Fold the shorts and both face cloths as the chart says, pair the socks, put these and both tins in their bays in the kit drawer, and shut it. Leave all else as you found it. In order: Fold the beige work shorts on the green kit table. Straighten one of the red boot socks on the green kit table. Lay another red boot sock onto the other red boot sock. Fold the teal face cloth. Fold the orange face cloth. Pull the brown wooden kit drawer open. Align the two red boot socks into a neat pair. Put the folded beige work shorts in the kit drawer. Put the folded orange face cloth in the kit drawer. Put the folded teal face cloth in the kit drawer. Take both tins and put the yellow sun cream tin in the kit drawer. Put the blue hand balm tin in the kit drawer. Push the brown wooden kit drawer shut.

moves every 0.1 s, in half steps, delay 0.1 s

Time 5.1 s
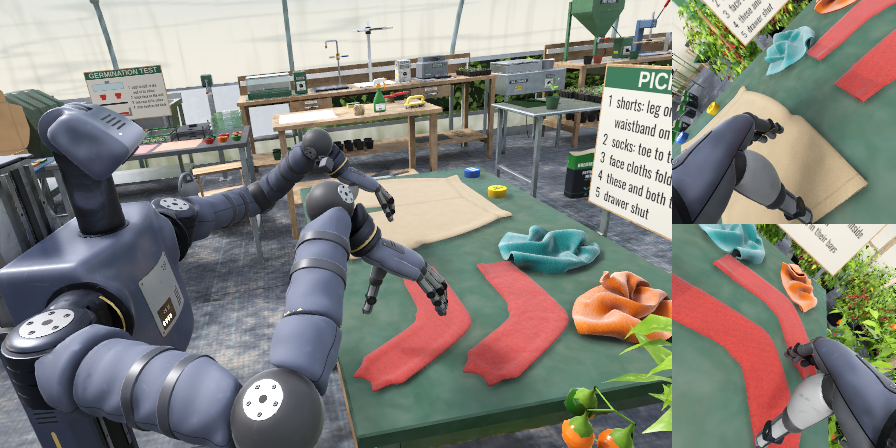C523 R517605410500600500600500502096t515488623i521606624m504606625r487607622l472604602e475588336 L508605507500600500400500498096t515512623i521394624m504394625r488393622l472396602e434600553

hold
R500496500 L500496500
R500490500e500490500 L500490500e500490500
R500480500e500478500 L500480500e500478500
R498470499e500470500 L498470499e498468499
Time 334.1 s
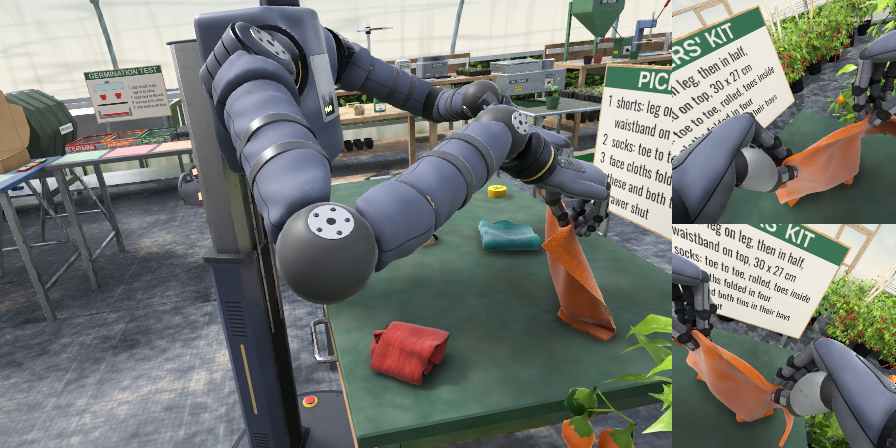C523 R582574411521594528598481492001t516537625i522553626m503553626r487547621l472549609e492546344 L590574445507593465408520535000t516464626i523451625m504448625r488455621l473451609e560546550

R450538520 L449538521
R453538519 L453538521e479516525
R454538520499498502500 L454536520501502503500
R454536520 L453536521
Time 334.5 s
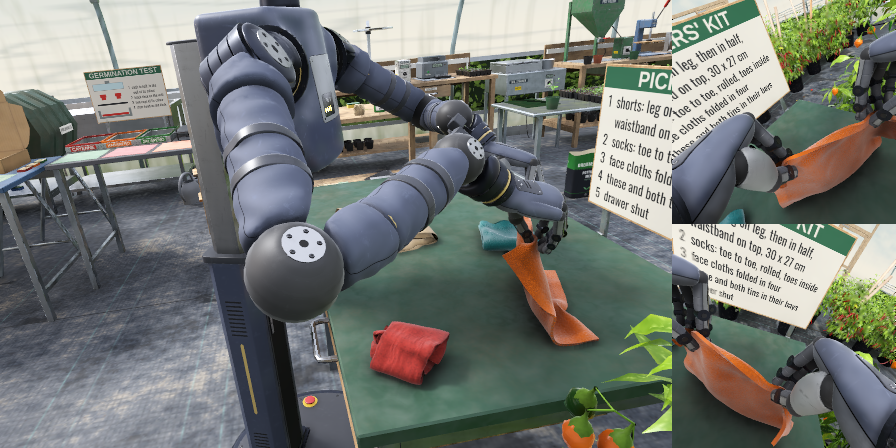C523 R571582416522593528598480491001t516537625i522553626m503553626r487547621l472549609e483550343 L579582450508593465409520535000t516464626i523451625m504448625r488455621l473451609e555551556

R454534520501500503500 L453536521501500503500
R454534520 L453536521
R454532520499500502500 L456532521501500503500
R460530518499500502500 L462528519
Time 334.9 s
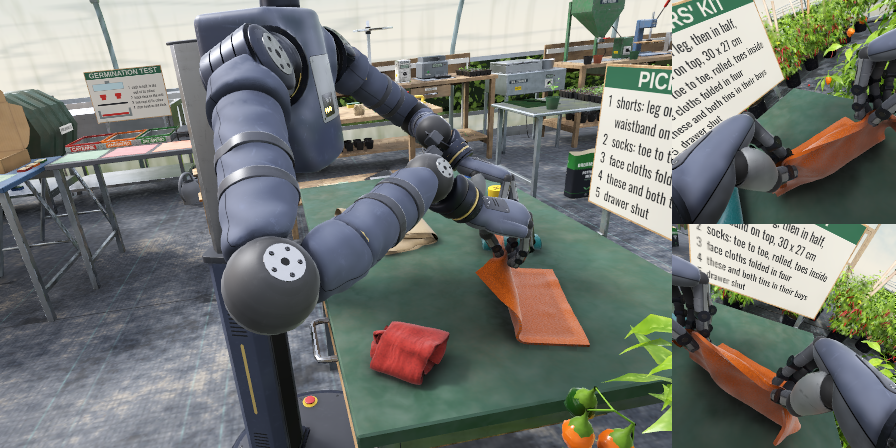C523 R561590420521594529598481491001t516537625i522553626m503553626r487547621l472549609e477554344 L569590454506594465408519535000t516464626i523451625m504448625r488455621l473451609e549555560

R469524513501500503500 L470522514
R479516510 L479516512
R489508504
hold
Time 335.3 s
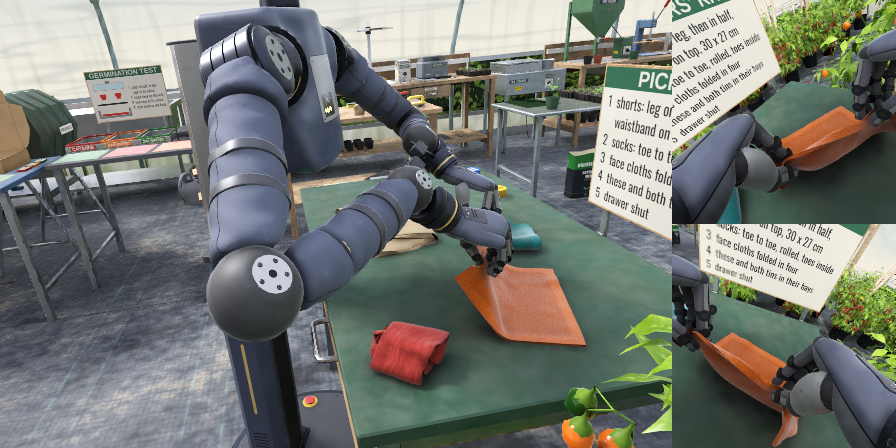C523 R555594423520594529598482491001t516537625i522553626m503553626r487547621l472549609e473557346 L563595457505594466408518535000t516464626i523451625m504448625r488455621l473451609e544558563

L500500500
hold
hold
hold
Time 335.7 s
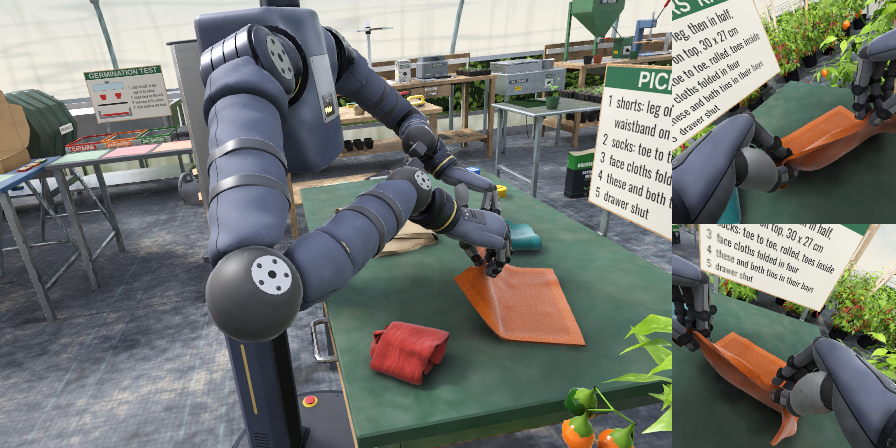C523 R555595423519594529598482491001t516537625i522553626m503553626r487547621l472549609e472557346 L563595457505594466408518535000t516464626i523451625m504448625r488455621l473451609e544558563

R503500499500500504500 L504498502502500505500e510488498
R507500499500500509500 L507498499503500508500
R513502497500500513500 L514500498505500512500
R517504497501500516500e534492499 L519502498505500516500
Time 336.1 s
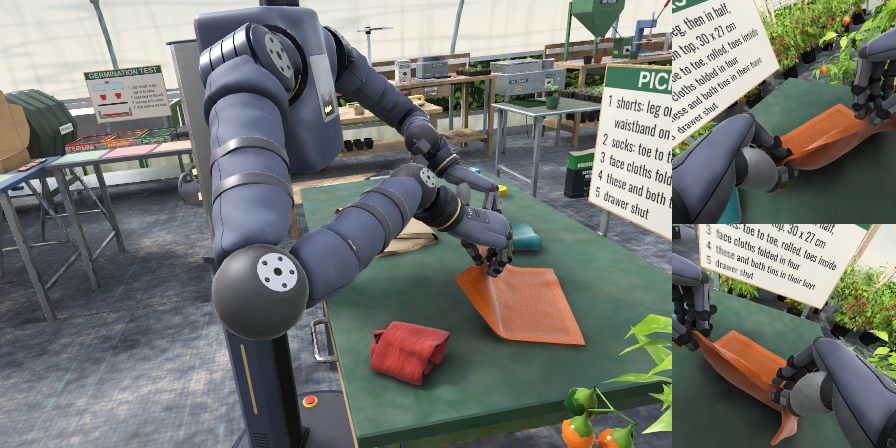C523 R556595423515594529599487491001t516537625i522553626m503553626r487547621l472549609e474557346 L563595457501594467407514535000t516464626i523451625m504448625r488455621l473451609e545557563

R521504497502500519500 L521504497506500519500
R524504496503500521500 L523504498506500519500
R525506495503500521500 L526506497507500521500
R527508496503500521500 L529508496507500521500
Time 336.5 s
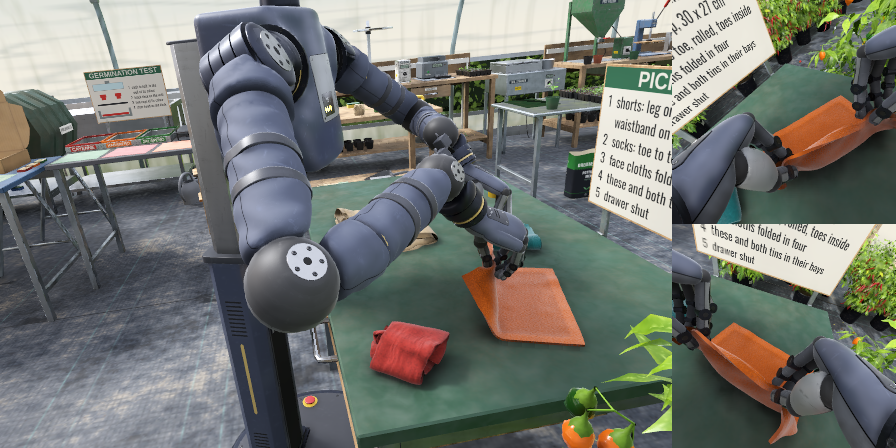C523 R560596422501595531600501491001t516537625i522553626m503552626r487547621l472549609e482556346 L567596456488595472407499535000t516464626i523451625m504448625r488455621l473451609e549554561

R530510495503500521500 L529508496507500521500
R530510495503500521500 L531508496507500521500
R532512494503502521500 L534510495506500519500
R537516494503502521500 L536514496506498519500
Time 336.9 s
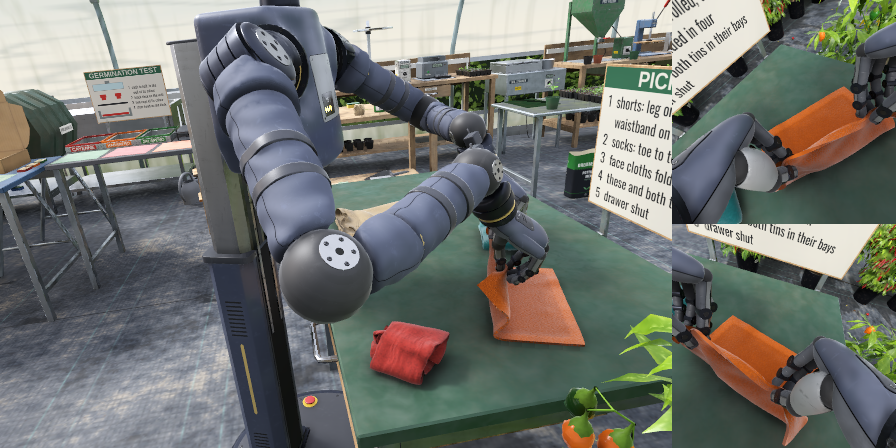C523 R565598422486593533598518491001t516537625i522553626m503552626r487547621l472549609e490555349 L573598456473594477408482535000t516464626i523451625m504448625r488455621l473451609e554551557

R538518495503500521500 L538518495507498521500e521488475
R539520493503500521500 L541520494507498521500e521488471
R540524491501502521500 L542522492505498521500
R539526493501502521500 L542522492505498521500
